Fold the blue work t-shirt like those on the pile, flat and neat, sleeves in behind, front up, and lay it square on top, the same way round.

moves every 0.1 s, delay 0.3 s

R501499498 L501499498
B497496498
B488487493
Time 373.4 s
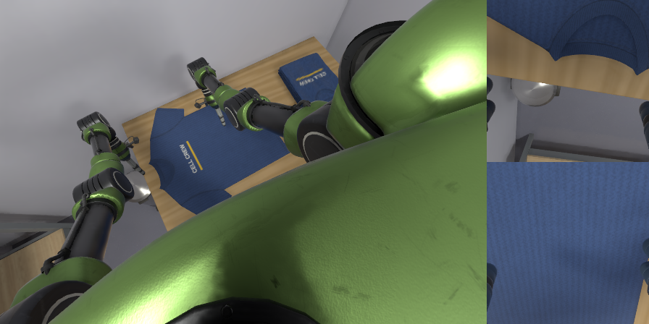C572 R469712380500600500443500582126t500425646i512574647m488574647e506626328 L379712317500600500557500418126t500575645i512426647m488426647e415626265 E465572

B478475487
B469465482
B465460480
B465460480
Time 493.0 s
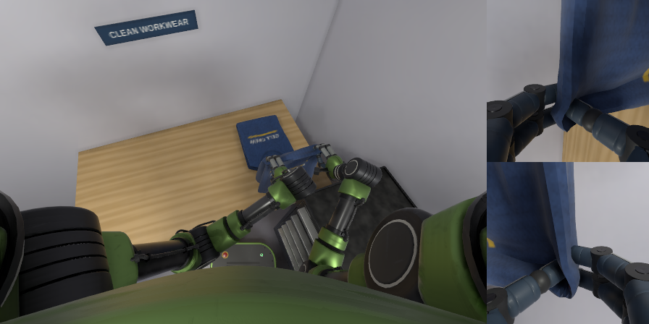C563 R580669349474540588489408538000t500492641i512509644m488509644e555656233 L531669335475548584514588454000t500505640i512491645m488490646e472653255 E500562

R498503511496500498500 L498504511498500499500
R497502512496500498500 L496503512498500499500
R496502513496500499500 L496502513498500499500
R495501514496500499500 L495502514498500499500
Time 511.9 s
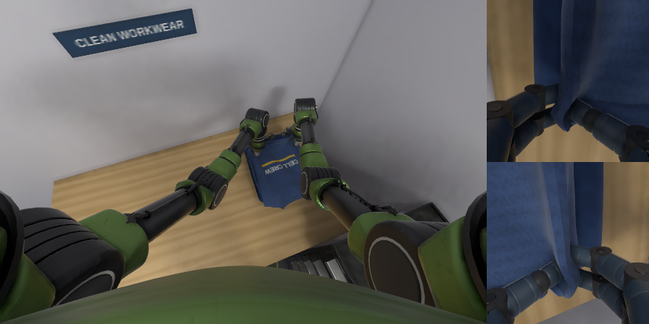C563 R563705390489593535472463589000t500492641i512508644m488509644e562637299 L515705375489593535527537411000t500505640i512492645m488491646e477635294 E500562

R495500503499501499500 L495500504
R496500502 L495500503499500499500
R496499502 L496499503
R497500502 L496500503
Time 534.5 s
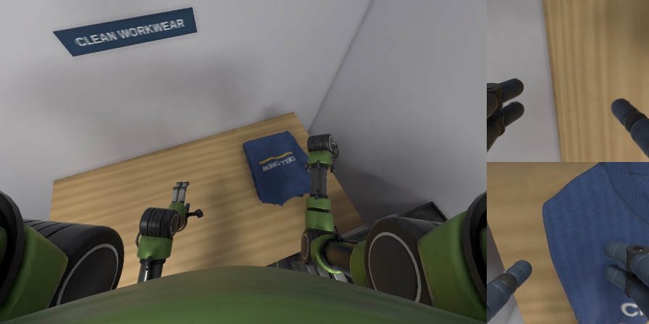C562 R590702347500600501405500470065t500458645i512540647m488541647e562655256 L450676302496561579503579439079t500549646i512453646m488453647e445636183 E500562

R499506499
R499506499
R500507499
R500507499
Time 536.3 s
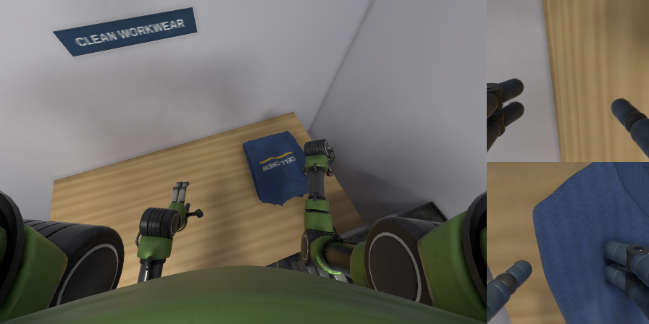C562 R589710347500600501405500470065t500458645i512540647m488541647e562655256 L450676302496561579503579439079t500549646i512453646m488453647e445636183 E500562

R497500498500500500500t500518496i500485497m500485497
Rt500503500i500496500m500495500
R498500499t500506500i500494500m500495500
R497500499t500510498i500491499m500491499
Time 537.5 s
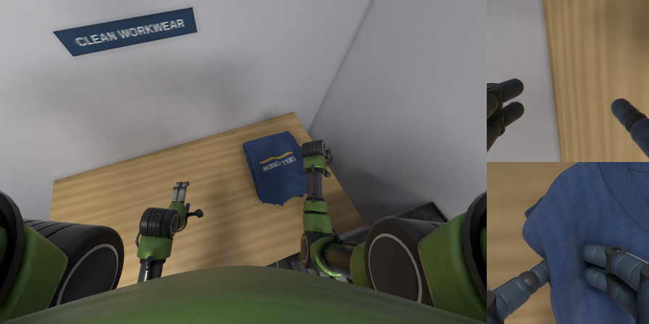C562 R586710346500600501405500470022t500481643i512520645m488521645e561656255 L450676302496561579503579439079t500549646i512453646m488453647e445636183 E500562

R497500498t500503500i500499500m500499500
R497500498t500509498i500494499m500495499
Rt500512496i500492498m500492498
Rt500508498i500494499m500495499
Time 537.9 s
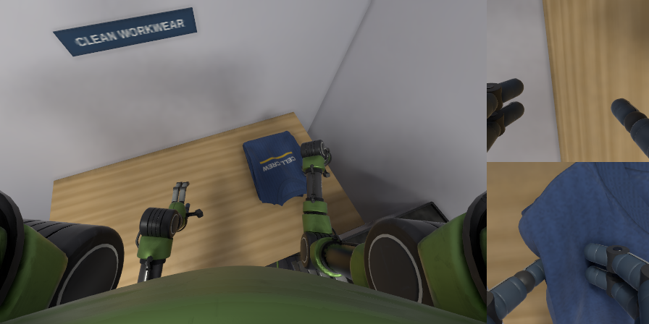C562 R586710346500600501405500470029t500476645i512523646m488522646e561656254 L450676302496561579503579439079t500549646i512453646m488453647e445636183 E500562

Rt500503500i500497500
Rt500499502i500500501m500500501
hold
Rt500498501
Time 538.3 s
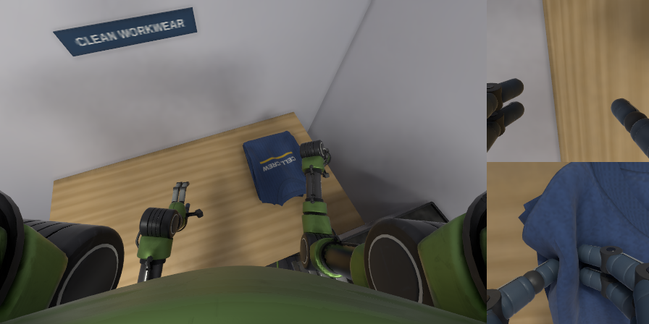C562 R585710346500600501405500470013t500486642i512517645m488517645e561656254 L450676302496561579503579439079t500549646i512453646m488453647e445636183 E500562

hold
Rt500501500i500498500m500499500
R498500499t500511496i500491498m500491498
R497500499t500522489i500482493m500483493
R497500499t500528483i500476489m500477489
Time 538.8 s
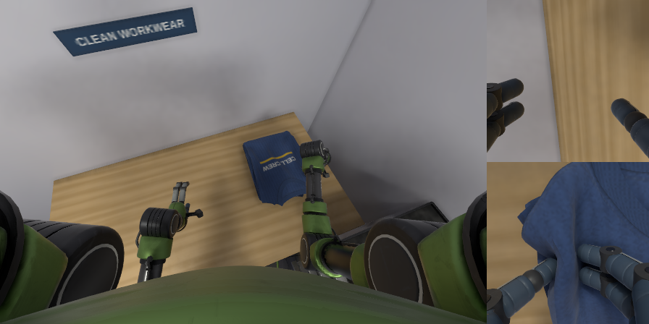C562 R585710346500600501405500470015t500484644i512517646m488517646e561656254 L450676302496561579503579439079t500549646i512453646m488453647e445636183 E500562

R498500499t500523486i500479490m500480491
R500500499t500516492i500485493m500485494
R503500500t500501500i500497499m500498499
R505500500t500486504i500509502m500509502
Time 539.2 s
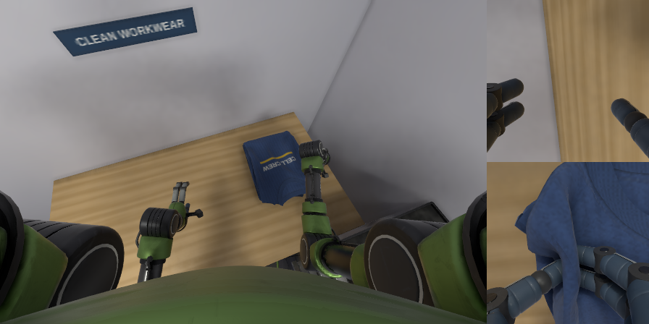C562 R584710346500600501405500470000t500493640i512511644m488511644e561656254 L450676302496561579503579439079t500549646i512453646m488453647e445636183 E500562

R505500501t500486505i500508502m500509502
R505500501t500479504i500515502m500516502
R505500501t500491502i500510502m500510502
R505500501t500491500i500516501m500516501
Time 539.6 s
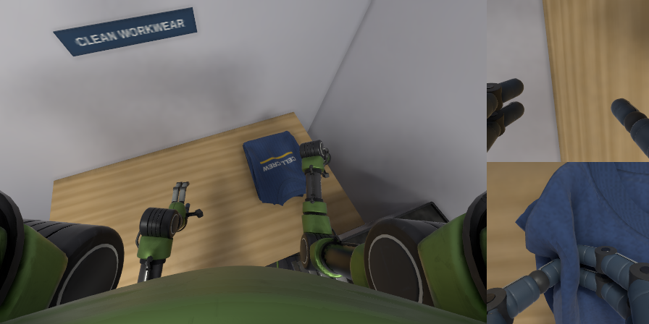C562 R585710346500600501405500470010t500487643i512514645m488514645e561656254 L450676302496561579503579439079t500549646i512453646m488453647e445636183 E500562

R504500501t500498500i500512500
R504500501t500493500i500516500m500516500
R504500501t500496500m500511500
R505500500t500493500i500513499m500513499
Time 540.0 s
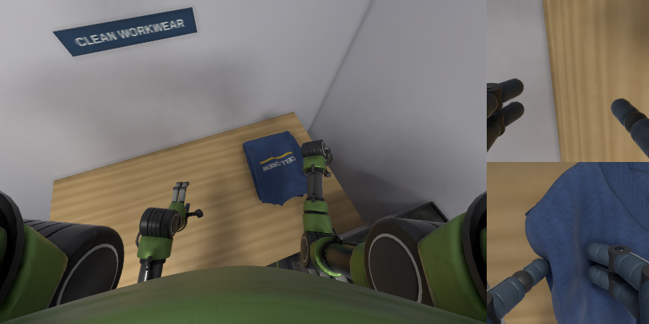C562 R587710346500600501405500470037t500473645i512527647m488527647e561656255 L450676302496561579503579439079t500549646i512453646m488453647e445636183 E500562

R504500500t500494500m500510499
R504500500t500493500i500509499m500510499
R503499500500500500500t500494500i500507500m500508500
R502495499499500502500i500504500m500505500
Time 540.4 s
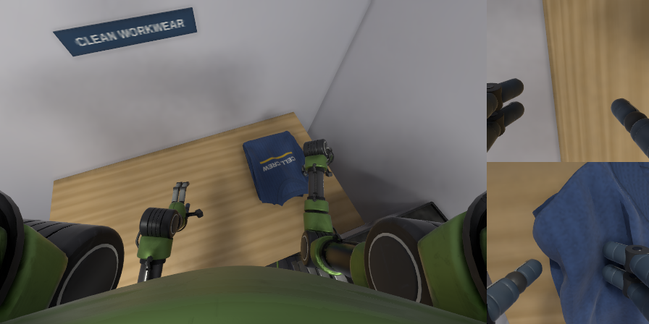C562 R588710347500600501405500470057t500467646i512541646m488540646e561656256 L450676302496561579503579439079t500549646i512453646m488453647e445636183 E500562

R500490496499500503500i500501500m500501501
R501489490498500505500i500495501m500498501
R504491483498500505500i500492501m500493501
R506496479498500505500m500492500
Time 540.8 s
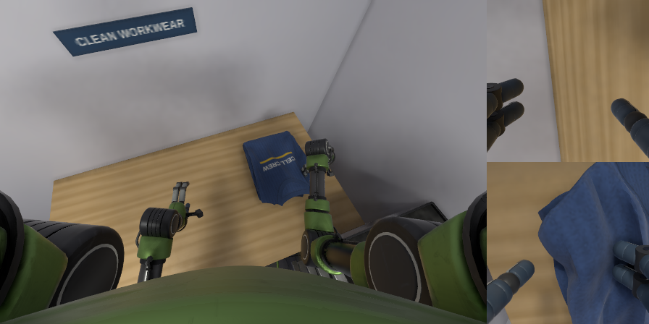C562 R589709347498600500405499470070t500460646i512548646m488548646e562655256 L450676302496561579503579439079t500549646i512453646m488453647e445636183 E500562

R507501479i500495500
R505506485500500502500m500496500
R503510491500500501500
R501510496
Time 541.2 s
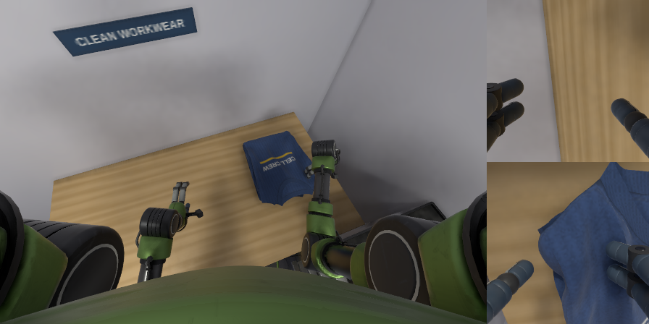C562 R591707341493600498405492470064t500460645i512541647m488542646e562656253 L450676302496561579503579439079t500549646i512453646m488453647e445636183 E500562

R501508499
R500505499
hold
hold
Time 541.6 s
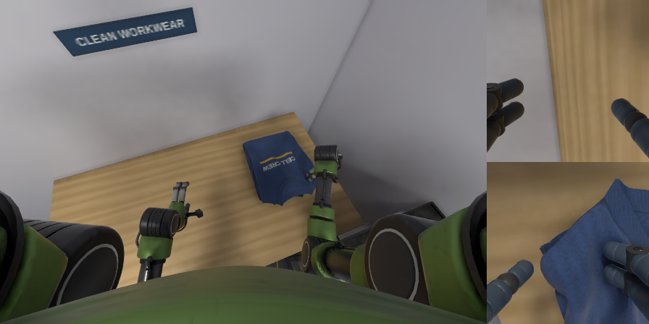C562 R592710339492600498405491470062t500460645i512540646m488539647e562656250 L450676302496561579503579439079t500549646i512453646m488453647e445636183 E500562

hold
R499500499t500502500i500498500m500498500
R498500499t500509499i500493500m500493500
R497500499t500502500i500498500m500498500
R497500499t500512498i500490499m500490499
R497500499500500499500t500501500i500497500m500497500
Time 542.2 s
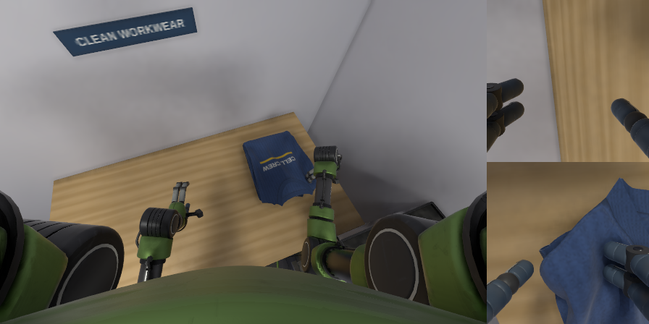C562 R592711338492600498405491470062t500460645i512539646m488539647e561656250 L450676302496561579503579439079t500549646i512453646m488453647e445636183 E500562

R497499498t500508499i500494499m500494499
R497499498t500517496i500487498m500486498
Rt500526491i500480495m500479495
R497500499t500522492i500481495m500481495
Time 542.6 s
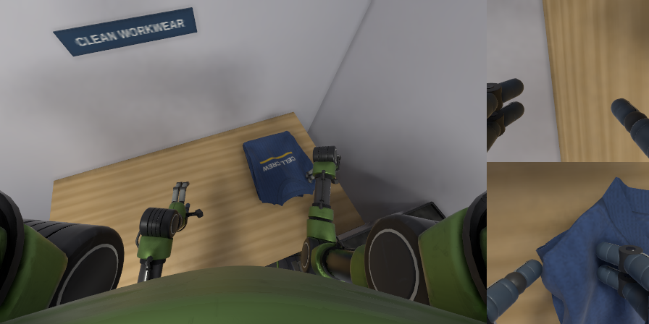C562 R591711338492600498405491470046t500469644i512532646m488533646e561656250 L450676302496561579503579439079t500549646i512453646m488453647e445636183 E500562

R497500499500500499500t500512496i500488497m500488497
R497499499t500499502i500498500m500498500
R497499498t500488506i500507503m500506503
Rt500483507i500511504m500510504
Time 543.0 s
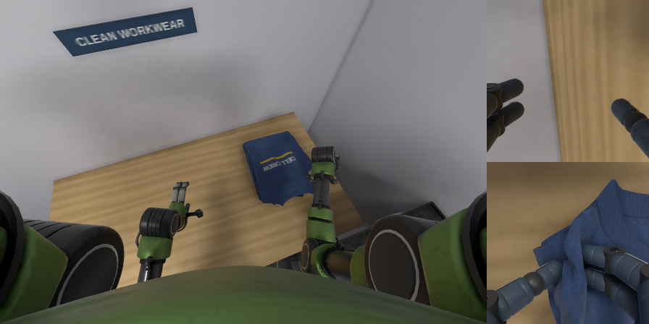C562 R590711338492600498405492470008t500491638i512516643m488516643e561656249 L450676302496561579503579439079t500549646i512453646m488453647e445636183 E500562

R497500498i500508504m500508504
R497499499501500499500t500493503m500506502
R497499499i500502501m500502501
R497499499t500507498i500495499m500496499
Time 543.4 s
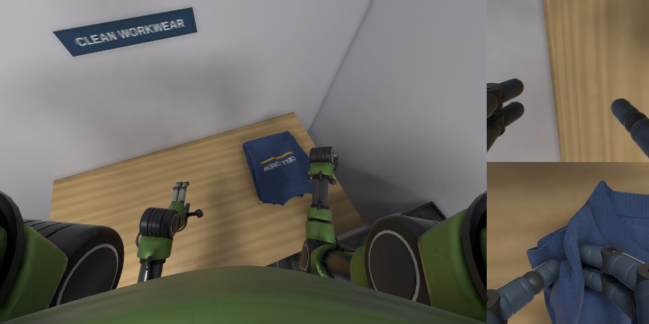C562 R589711338493600497405493470013t500486641i512517644m488516644e561656249 L450676302496561579503579439079t500549646i512453646m488453647e445636183 E500562

R497500499t500516495i500488497m500488497
R497500499t500525489i500480493m500481493
R497499499500500499500t500527486i500477491m500477491
R497499499t500518491m500483493
